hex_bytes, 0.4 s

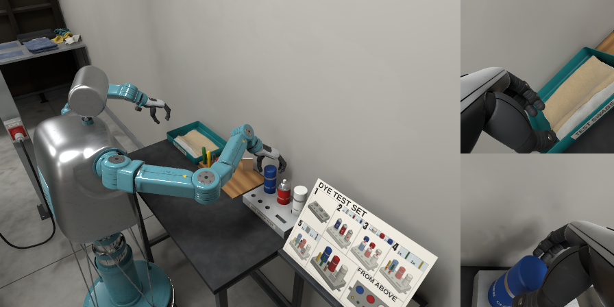R 128 886 1143, 4 100 7, 100 -3 -3, 63, tips 15 8 124, 21 86 125, 4 85 125. L -376 847 1525, 12 99 7, -85 14 -52, 33, tips 15 -23 124, 21 -71 125, 4 -71 125. Base. Camera 1038, -2 57 82, 100 4 0

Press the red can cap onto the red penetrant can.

8667A26A880980876358F800800800800800800800800800800800800800800800A7D800800800800800800800800800800800800
